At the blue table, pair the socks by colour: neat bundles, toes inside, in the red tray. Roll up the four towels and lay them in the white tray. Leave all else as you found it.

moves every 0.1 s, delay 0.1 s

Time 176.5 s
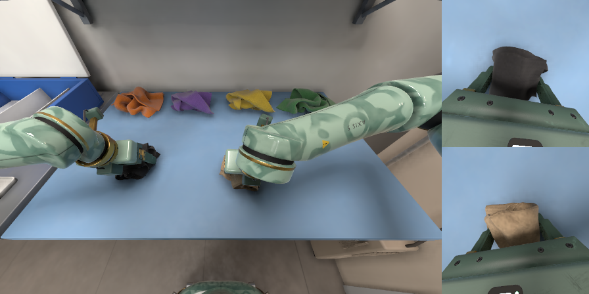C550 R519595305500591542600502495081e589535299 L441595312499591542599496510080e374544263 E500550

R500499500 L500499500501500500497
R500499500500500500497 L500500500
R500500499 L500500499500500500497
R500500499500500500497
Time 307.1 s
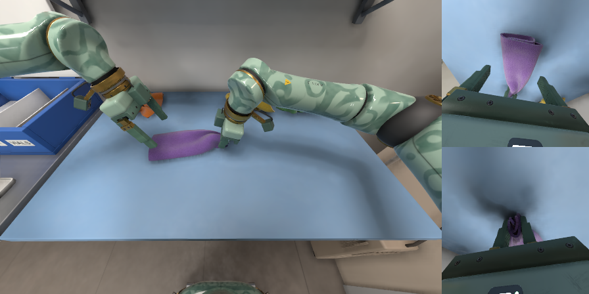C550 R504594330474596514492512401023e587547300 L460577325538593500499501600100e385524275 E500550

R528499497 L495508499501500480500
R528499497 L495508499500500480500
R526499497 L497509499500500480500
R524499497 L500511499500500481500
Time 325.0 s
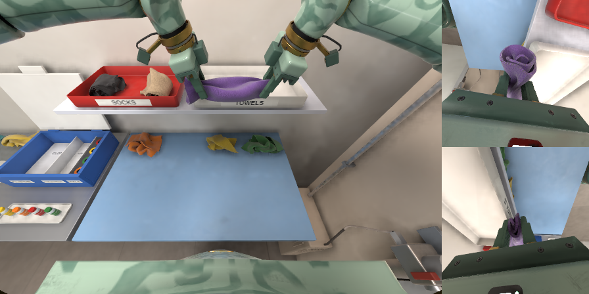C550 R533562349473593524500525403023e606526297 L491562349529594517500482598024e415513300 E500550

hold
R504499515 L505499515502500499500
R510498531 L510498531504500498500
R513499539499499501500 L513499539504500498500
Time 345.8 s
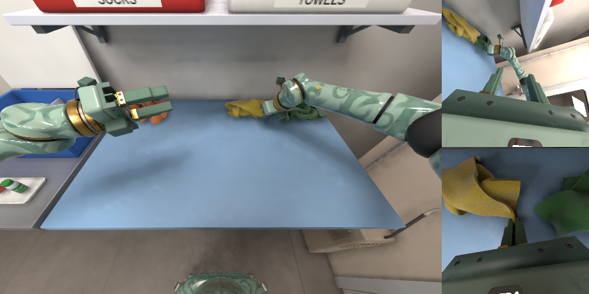C550 R551610379484587547595501531003e602549295 L475550321591500542521413455051e369548253 E500550

R485489467497504500500
R482491465497505500500
R483490465496505500500
R484488464496505501500
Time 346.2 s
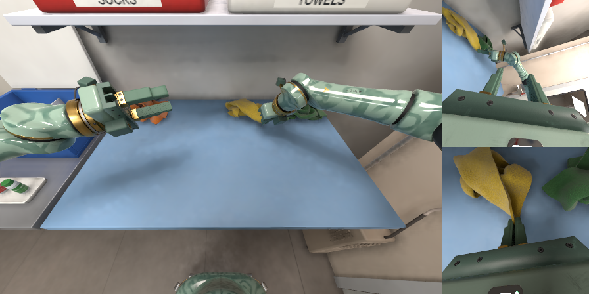C550 R546605365486588546596501526003e607545293 L475550322591500542521413455051e369548253 E500550

R484486464496506501500
R485484463496507501500
R485484463495507501500
R485484463495507501500
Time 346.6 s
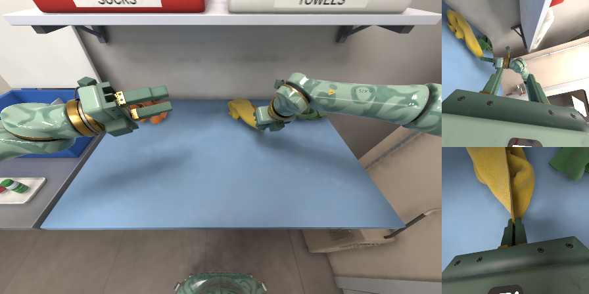C550 R540600350489590542598504518003e608540292 L475550322591500542521413455051e369548253 E500550

R484483464495508501500
R486474470494513502500
R489465476494519503500
R491461479494522504500
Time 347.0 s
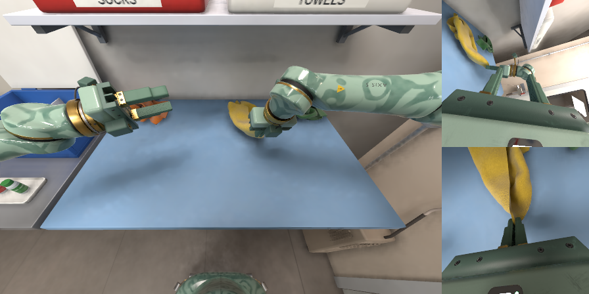C550 R534591336493592537600506504003e606534293 L475550322591500542521413455051e369548253 E500550

R491460480494523504500
R490460480493523504500
R491461481494522504500
R494466487495522505500
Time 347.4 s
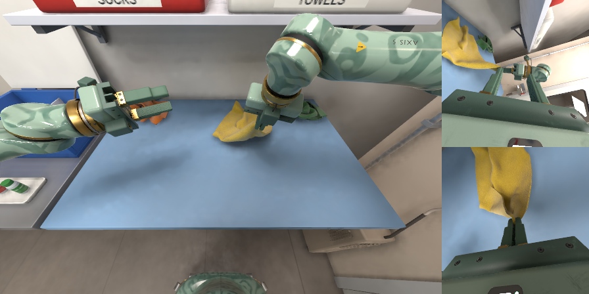C550 R530575328499595531595511471003e601525294 L475550322591500542521413455051e369548253 E500550

R497471493496523505500e491489501
R497474497496524505500
R498474498497524505500
R498474498497523505500
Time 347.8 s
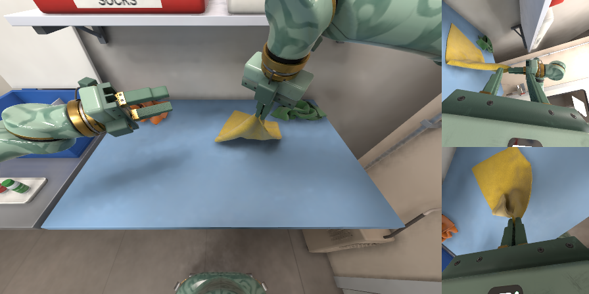C550 R528563325501597525579514441003e596519294 L475550322591500542521413455051e369548253 E500550

R498474498497523505500
R498474498497523505500
R498474498497523505500
R498474498497523505500
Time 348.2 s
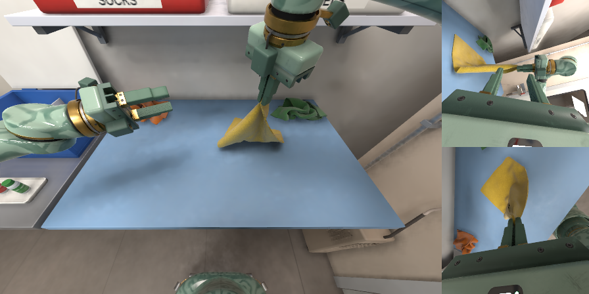C550 R527552324502598520554516417003e593514294 L475550322591500542521413455051e369548253 E500550

R498475497497523505500
R498475497498523505500
R498475498498523505500
R499478499497524504500
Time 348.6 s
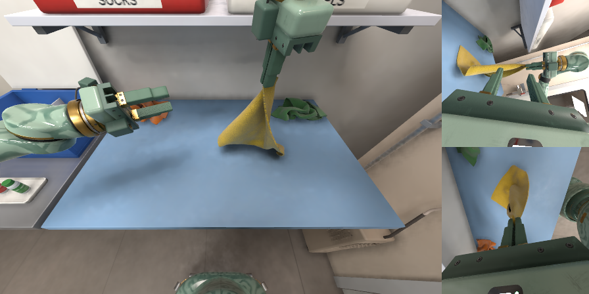C550 R526541324501599515521515403003e591509293 L475550322591500542521413455051e369548253 E500550

R500482499497524502500e490493500
R500484499498525501500e491493499
R500485499498525502500
R501484499498525502500
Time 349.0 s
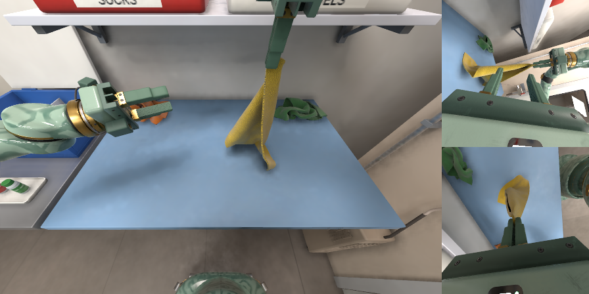C550 R526533323502599511485511402003e587505292 L475550322591500542521413455051e369548253 E500550

R501484499498525502500
R500485499498525501500
R500485499498525501500
R500484499498525502500e493485492
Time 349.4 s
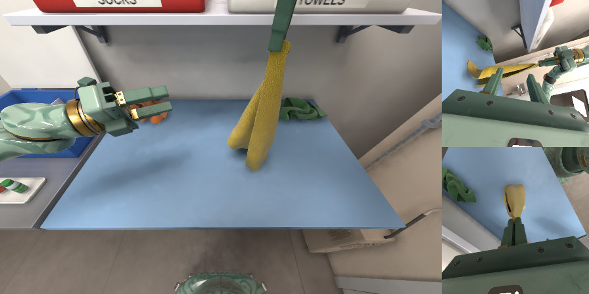C550 R526526323502600507450507413003e584501290 L475550322591500542521413455051e369548253 E500550

R500484499498525502500e493483490
R500484499498525502500
R500484499498525502500
R500484500498525502500e492489493
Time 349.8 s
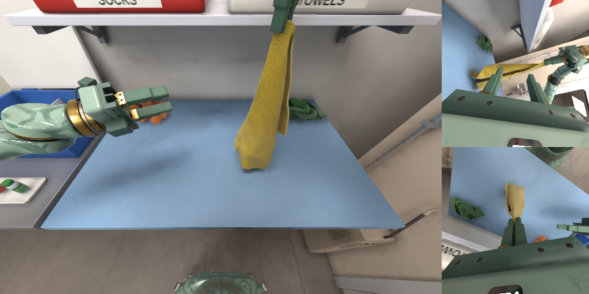C550 R526520323502600503422503437003e581495287 L475550322591500542521413455051e369548253 E500550

R499485499498524502500e492489492
R499490499499515501500
hold
hold
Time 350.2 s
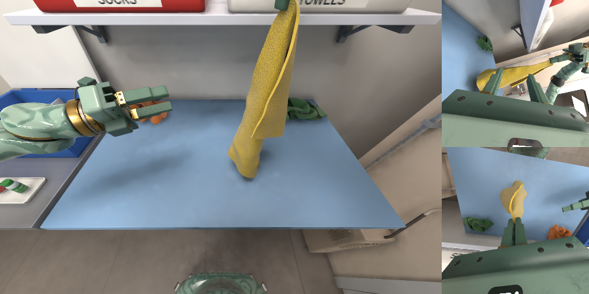C550 R526514323500600500406500465003e578491285 L475549321591500542521413455051e369548253 E500550

R501500499
hold
hold
hold
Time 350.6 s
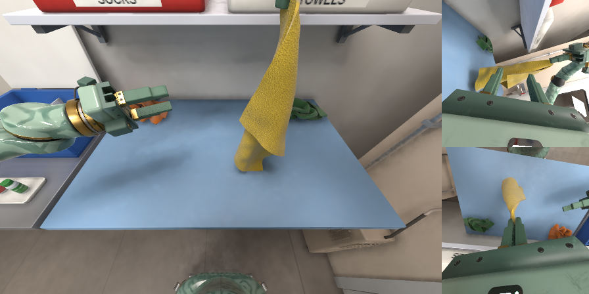C550 R526514323500600500406500465003e578491284 L475549321591500542521413455051e369548253 E500550

hold
hold
hold
hold
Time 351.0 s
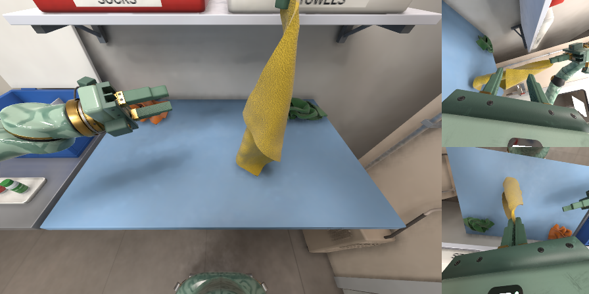C550 R526514323500600500406500465003e578491284 L475549321591500542521413455051e369548253 E500550

hold
hold
R500499499499501500500
hold
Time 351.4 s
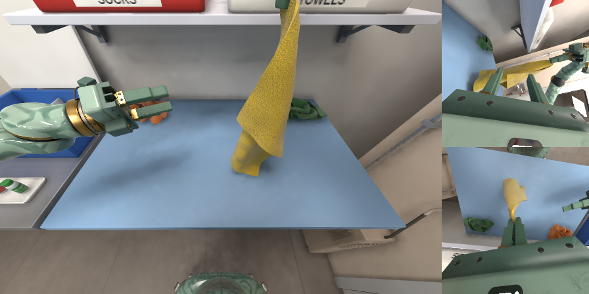C550 R526514323500600500406500465003e578491284 L475549321591500542521413455051e369548253 E500550

hold
hold
hold
hold
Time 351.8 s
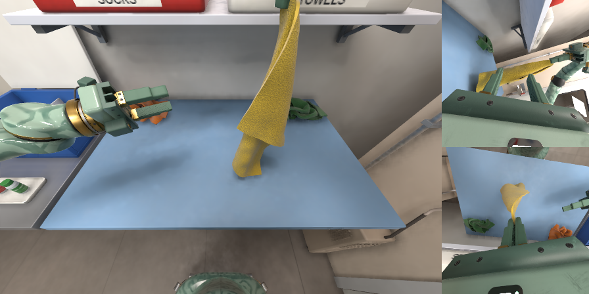C550 R526514323500600499406500465003e577491284 L475549321591500542521413455051e369548253 E500550

hold
hold
hold
hold
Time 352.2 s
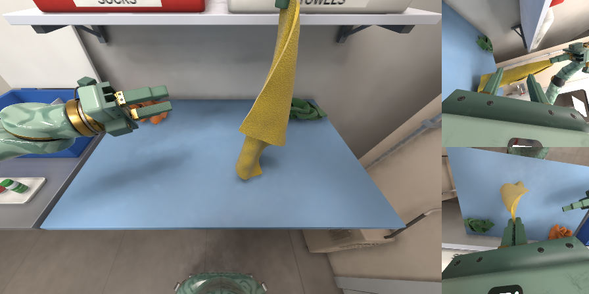C550 R526514323500600499406500465003e577491284 L475549321591500542521413455051e369548253 E500550

hold
hold
hold
hold
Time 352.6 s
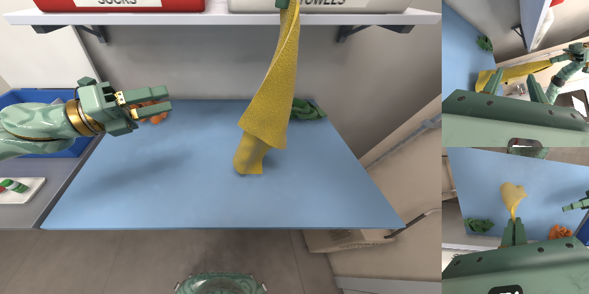C550 R526514323500600499406500465003e578491284 L475549321591500542521413455051e369548253 E500550

hold
hold
hold
hold
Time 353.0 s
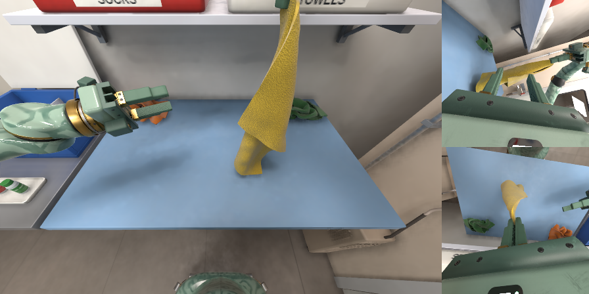C550 R526514323500600499406500465003e578491284 L475549321591500542521413455051e369548253 E500550

L500499500
L500498501498499498500
L499497503495498496500
L499495504492498494500
